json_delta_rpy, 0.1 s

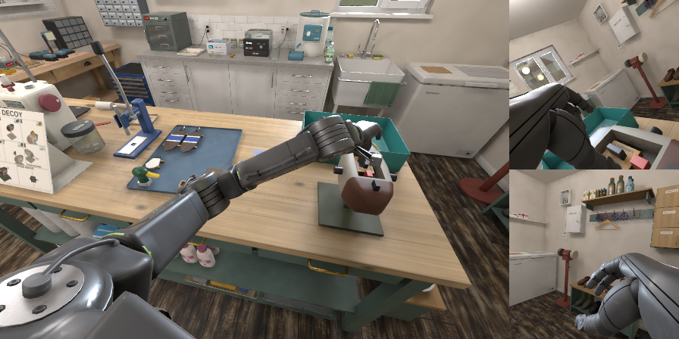R 487 -416 1078, 79 8 -61, 45 -76 48, 34, tips 12 16 104, 20 62 105, 5 62 105, -8 33 55, -18 32 50. L 632 -40 1161, 42 -35 -84, -83 21 -51, 50, tips 12 4 104, 12 -81 105, 5 -37 63, -9 -34 56, -18 -33 50. Base. Head 27 42. Camera 128 34 1474, 66 34 -67, 45 -89 0

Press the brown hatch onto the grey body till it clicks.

{"right": {"position": {"x": -0.1, "y": 0.6, "z": 0.3}}, "left": {"position": {"x": -4.8, "y": 27.6, "z": -10.6}, "rotation": {"roll": 3.1, "pitch": -2.3, "yaw": -1.1}, "grip": 0.41, "thumb": {"thumb_x": 0.5, "thumb_y": -1.6, "thumb_z": 0.2}, "index": {"index_x": 0.0, "index_y": 2.1, "index_z": 0.2}}}
